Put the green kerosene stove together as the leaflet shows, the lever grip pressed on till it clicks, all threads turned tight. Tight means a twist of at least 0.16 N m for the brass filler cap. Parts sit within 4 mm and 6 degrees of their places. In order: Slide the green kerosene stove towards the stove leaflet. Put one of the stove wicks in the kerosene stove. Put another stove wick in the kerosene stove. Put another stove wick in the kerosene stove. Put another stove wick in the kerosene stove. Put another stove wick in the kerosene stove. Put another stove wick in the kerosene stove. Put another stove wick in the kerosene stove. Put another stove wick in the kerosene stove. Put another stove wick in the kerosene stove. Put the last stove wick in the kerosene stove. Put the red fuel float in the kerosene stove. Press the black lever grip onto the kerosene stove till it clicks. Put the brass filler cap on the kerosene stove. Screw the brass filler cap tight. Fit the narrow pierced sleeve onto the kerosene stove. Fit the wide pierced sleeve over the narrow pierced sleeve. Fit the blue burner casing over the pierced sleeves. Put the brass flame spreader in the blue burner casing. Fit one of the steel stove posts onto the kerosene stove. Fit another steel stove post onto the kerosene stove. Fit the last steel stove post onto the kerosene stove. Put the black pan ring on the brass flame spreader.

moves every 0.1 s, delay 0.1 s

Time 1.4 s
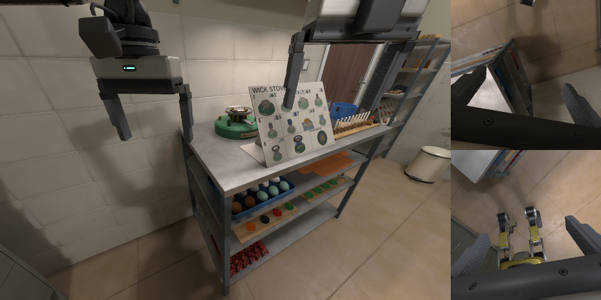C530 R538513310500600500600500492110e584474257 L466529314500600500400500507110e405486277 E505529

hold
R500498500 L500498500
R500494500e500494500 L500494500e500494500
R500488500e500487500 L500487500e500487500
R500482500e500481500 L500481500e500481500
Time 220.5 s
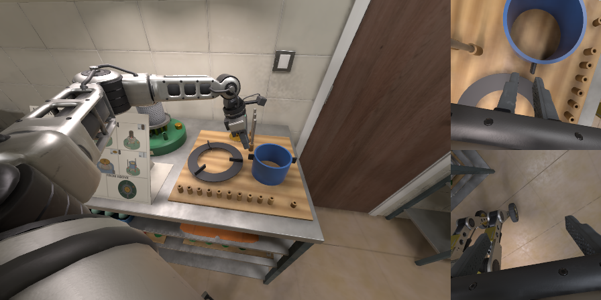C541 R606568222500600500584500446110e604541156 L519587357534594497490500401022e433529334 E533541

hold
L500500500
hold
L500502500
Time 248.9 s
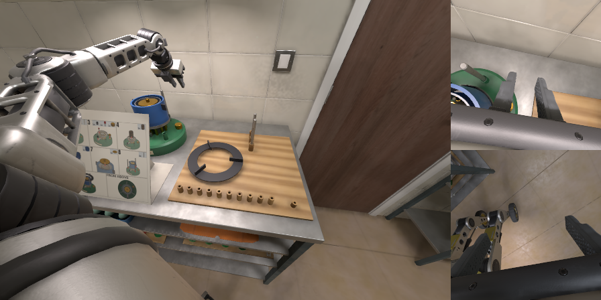C541 R606568222500600500584500446110e604541156 L448556426511579560598500481029e416523326 E533541

L553508483497512501500
L552509483497511501500e514495506
L551509483498508501500e516495507
L551507483498507500500
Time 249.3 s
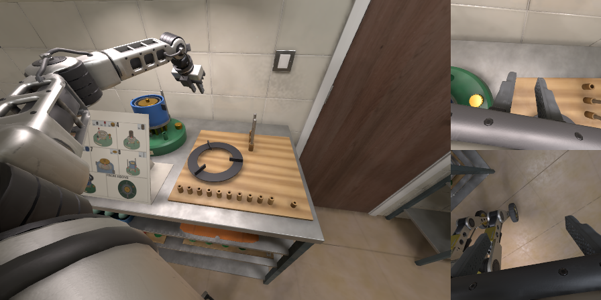C541 R606568222500600500584500446110e604541156 L471560418520582554594500465029e421522329 E533541

L551508483498507500500
L551508484498508500500
L552508483498509501500
L552508483498511501500
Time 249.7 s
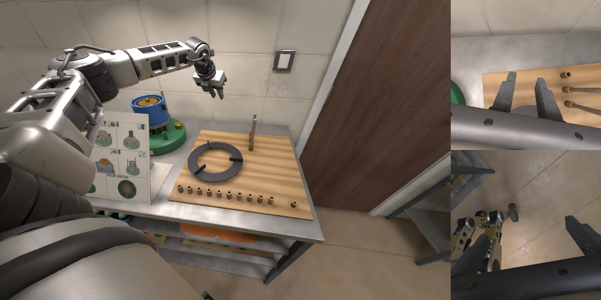C541 R606568222500600500584500446110e604541156 L493563411525583549589500455029e429522332 E533541

L552509483497512502500
L551509483497512502500
L550509483498511501500
L543509485499508501500
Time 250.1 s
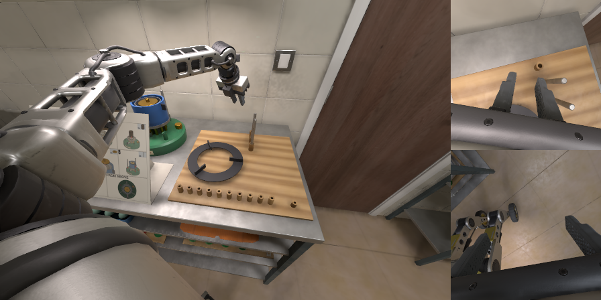C541 R606568222500600500584500446110e604541156 L518567403531586540579500439029e446523336 E533541

L534509488
L522507493e517498500
L510503497
hold
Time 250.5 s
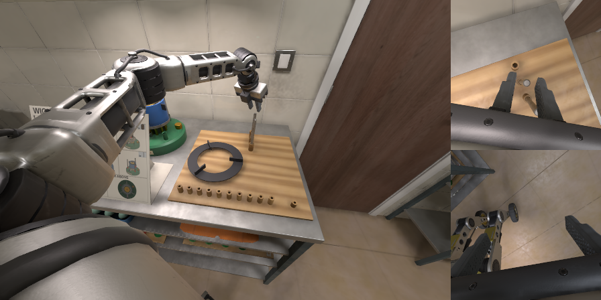C541 R606568222500600500584500446110e604541156 L530570399532587538576500435029e453523336 E533541

hold
hold
L499511501
L499521501499501500500
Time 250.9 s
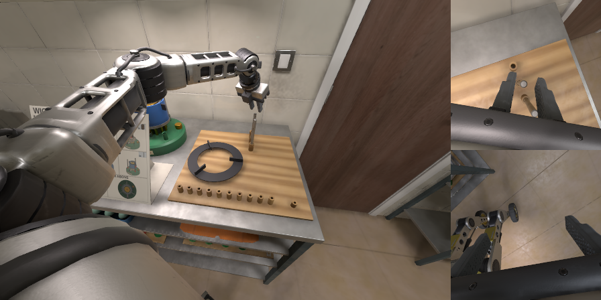C541 R606568222500600500584500446110e604541156 L531570399532586539576500435029e454523336 E533541

L499525501
L500520500
L500512500
L500505500
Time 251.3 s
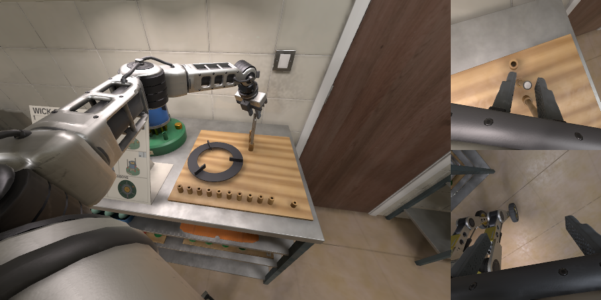C541 R606568222500600500584500446110e604541156 L530579399533587537576500435029e454527336 E533541

L500501500
L500500500500500500479
hold
hold
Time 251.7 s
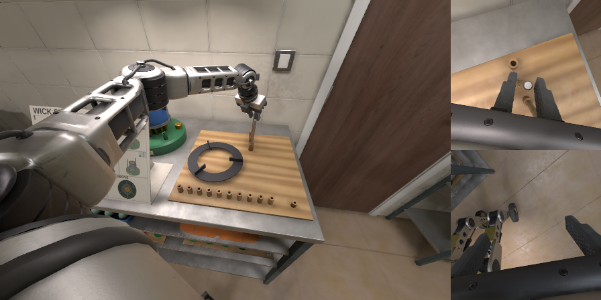C541 R606568222500600500584500446110e604541156 L530581399533587537576500435012e454527336 E533541

hold
L500497500500500500495
L500487500
L500474500
L500460499
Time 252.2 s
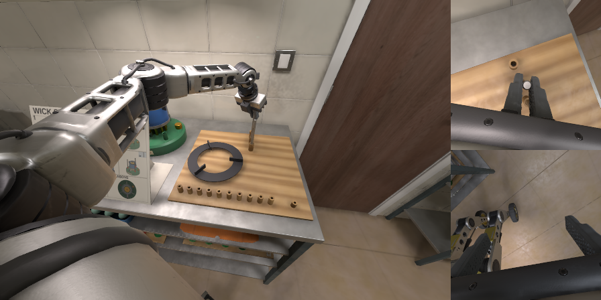C541 R606568222500600500584500446110e604541156 L530578399533587537576500435011e454526336 E533541

L499450499
L497445499
L494446498500499500500
L484452494500494500500
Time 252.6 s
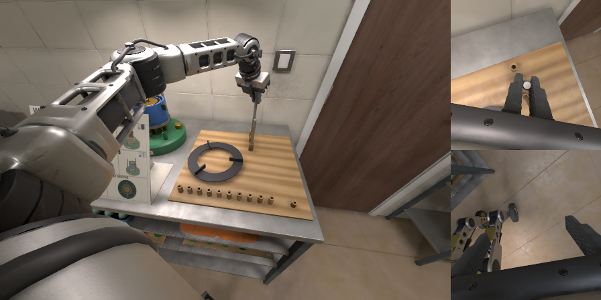C541 R606568222500600500584500446110e604541156 L530559399533587537576500435011e454518335 E533541

L472461490500489500500
L458473486500485500500
L450484484500482500500
L446489485500481500500
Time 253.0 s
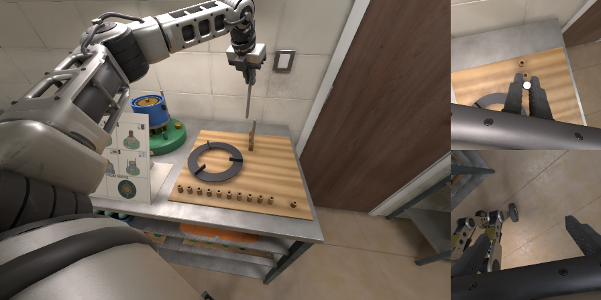C541 R606568222500600500584500446110e604541156 L519542395527587542584500446011e445511333 E533541

L446490486500481500500e459495488
L446489487499481500500
L445489488499480501500
L445490491500480501500
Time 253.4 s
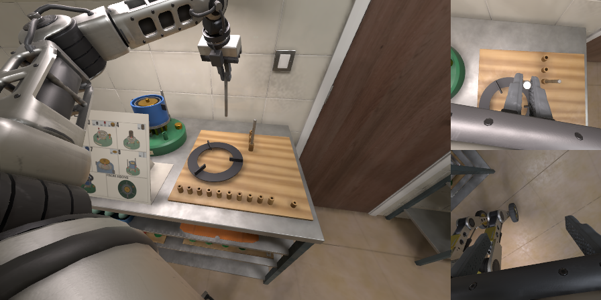C541 R606568222500600500584500446110e604541156 L496537389515586548596499471011e427509328 E533541

L446490493500480501500
L446489495499480500500
L447489496500481500500
L446489498500481500500
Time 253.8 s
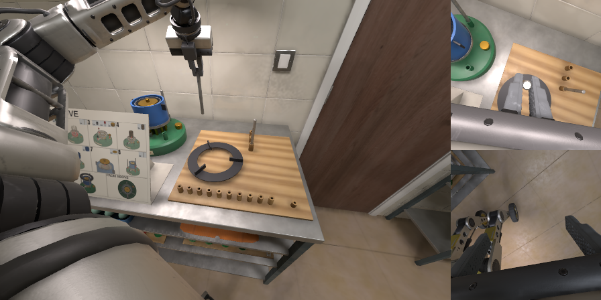C541 R606568222500600500584500446110e604541156 L473532385500587550600500500011e415511323 E533541

L445489501500481500500
L445488504500481500500
L445488505500481501500
L445488507500481501500e492499493
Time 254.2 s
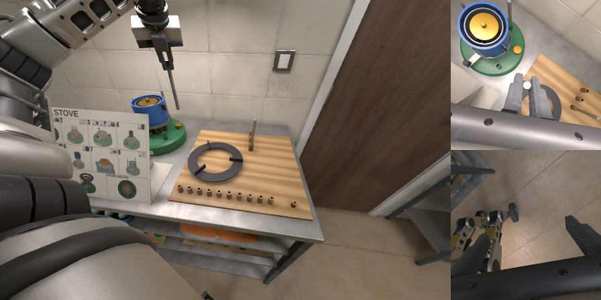C541 R606568222500600500584500446110e604541156 L449527385487587548596499528011e407514318 E533541

L445488510500482500500
L445488513500482500500
L446489515500482501500
L448488518500482501500
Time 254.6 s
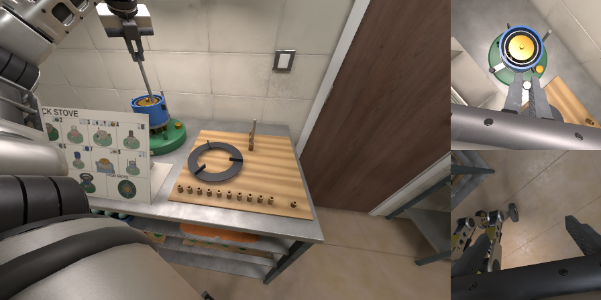C541 R606568222500600500584500446110e604541156 L423522390473587541583500556011e405513316 E533541

L450488520500482500500
L453492521501482500500
L456498522501483501500
L462513520500484502500
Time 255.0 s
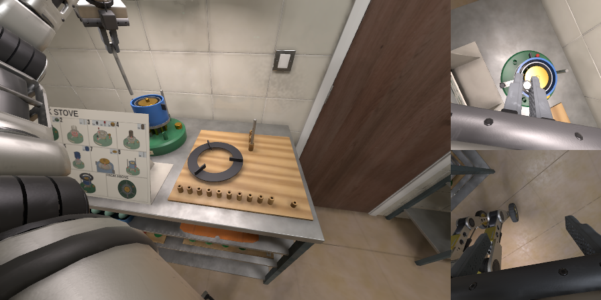C541 R606568222500600500584500446110e604541156 L404518397464587533568499574011e410509319 E533541

L468531517500485502500
L477545513501490501500
L485552509
L491553505
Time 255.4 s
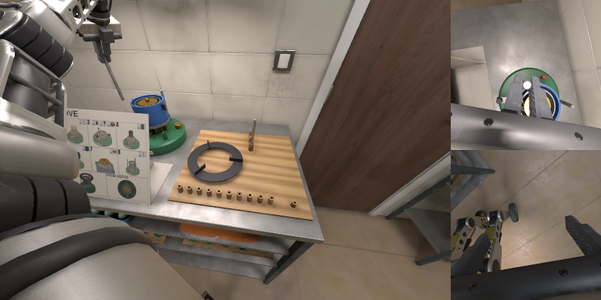C541 R606568222500600500584500446110e604541156 L390529404457587525551501586011e416510323 E533541

L495552503
L499545502e487515495
L500535501
L500520500
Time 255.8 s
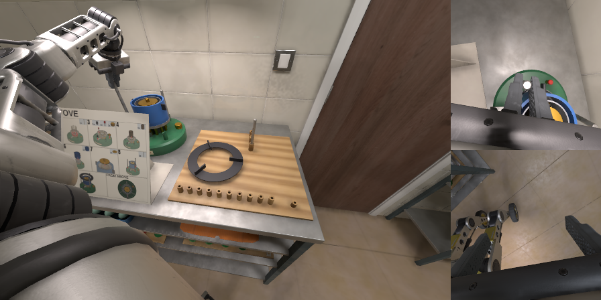C541 R606568222500600500584500446110e604541156 L387551405457586525551500586011e409519321 E533541

hold
L501500500
hold
hold
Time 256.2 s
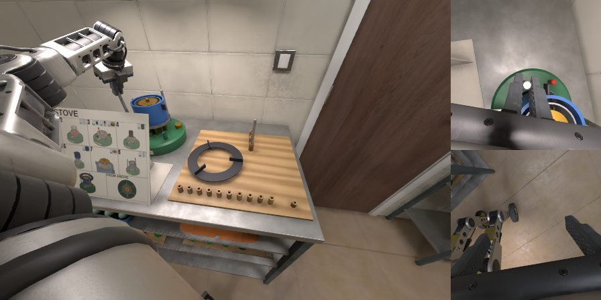C541 R606568222500600500584500446110e604541156 L387556405457587525551500586011e407521320 E533541

hold
L500505499
L500510498499500500500
L499511498
L500509500
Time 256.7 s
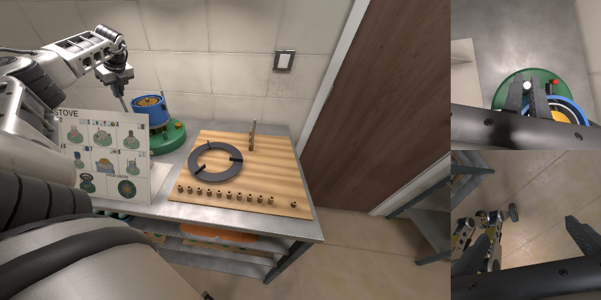C541 R606568222500600500584500446110e604541156 L387559405457587525551501586011e407522320 E533541

L500515500
L500522500
L500519500
L500511500
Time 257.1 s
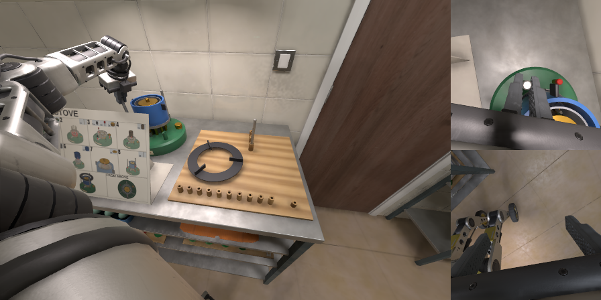C541 R606568222500600500584500446110e604541156 L387566405457587525551501586011e406524319 E533541

hold
hold
hold
L500500500500500500515
hold
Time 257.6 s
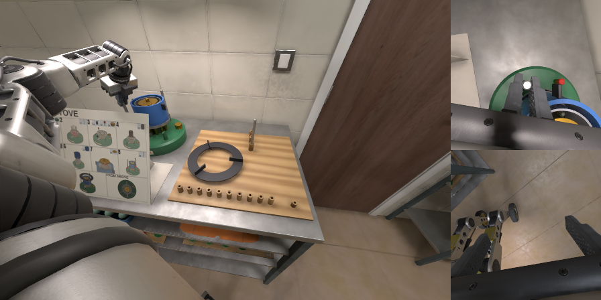C541 R606568222500600500584500446110e604541156 L387568405457587525551501586011e406524319 E533541

hold
hold
L500493500
L500481500
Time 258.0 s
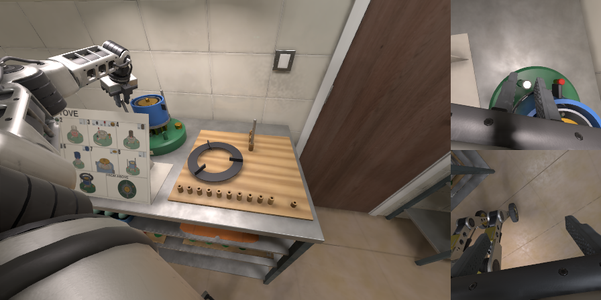C541 R606568222500600500584500446110e604541156 L387568405457587525551500586026e406524319 E533541

L508475499500501499500
L520477497500504499500
L533485496499509499500
L542494495498514498500
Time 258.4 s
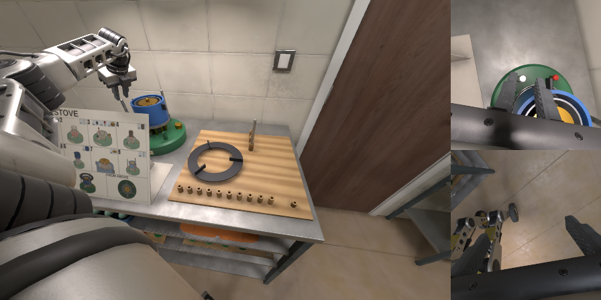C541 R606568222500600500584500446110e604541156 L391559405459587526553500585026e406522319 E533541

L549500495497517497500
L553503494497518497500
L556504494497519497503
L556504494497519497500e505496504
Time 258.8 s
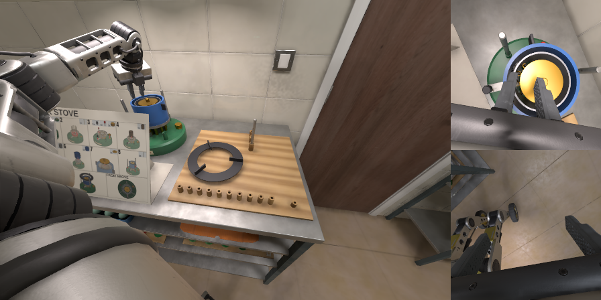C541 R606568222500600500584500446110e604541156 L411558402468589532571501570026e405523318 E533541

L555504494496519497500e508494506
L553504494496519497500e509494506
L551505493496519498500e511496508
L550503493496519498500
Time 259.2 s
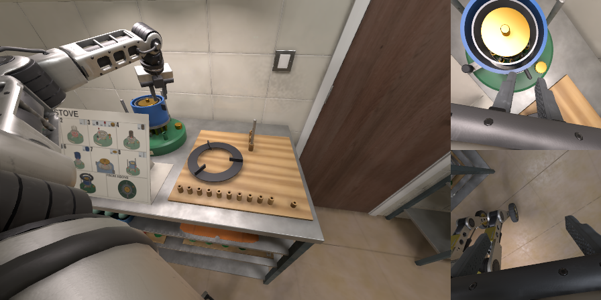C541 R606568222500600500584500446110e604541156 L434560400481592534588501548029e407521320 E533541

L550503493496518498500
L551504493497516498500
L553504493497515499500
L555503493497515499500
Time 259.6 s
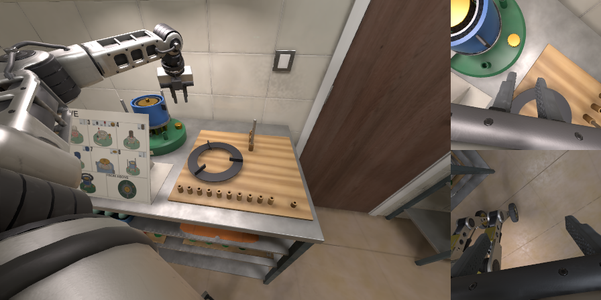C541 R606568222500600500584500446110e604541156 L456561397492594533597500523029e414520324 E533541

L555503493497515499500
L555504492496515500500
L554504491496516500500e535494513
L555504492496517500500e536493510
